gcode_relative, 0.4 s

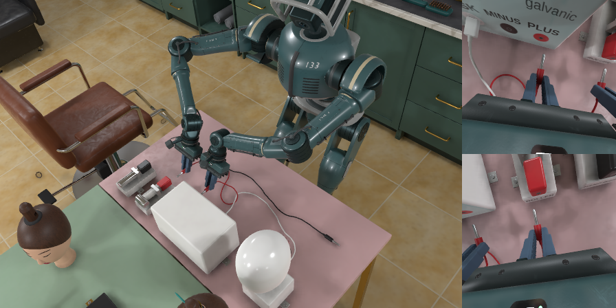R 511 -240 62, 35 -1 -94, -2 -100 0, 12. L 508 -109 60, 42 -2 -91, -1 -100 1, 12. Base. Camera 1087 741 1372, -42 -51 -75, -69 72 -10

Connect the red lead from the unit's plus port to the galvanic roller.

T1 G91 G1 X2.2 Y0.4 Z-1.4 A0.0 B0.0 C0.3 S0.0
T2 G91 G1 X2.9 Y-1.6 Z-1.3 A0.0 B0.0 C0.0 S0.0
